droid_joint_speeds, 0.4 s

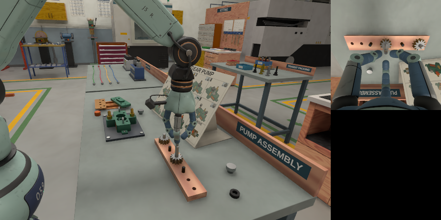R joints 8 24 101 2 48 -70, 477 -67 111, -1 1 -100, 49 87 0, 21, tips 0 -19 146, 16 9 146, -16 9 146. Torso joints 274. Base. Camera 263 -536 409, 32 87 -38, 94 -33 2

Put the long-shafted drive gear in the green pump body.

[0.00, 0.07, 0.02, 0.00, -0.09, 0.00, 0.85, 0.000, 0.000, 0.000, 0.000, 0.000, 0.000, 0.000, 0.000, 0.000, 0.000, 0.000, 0.000, 0.000]
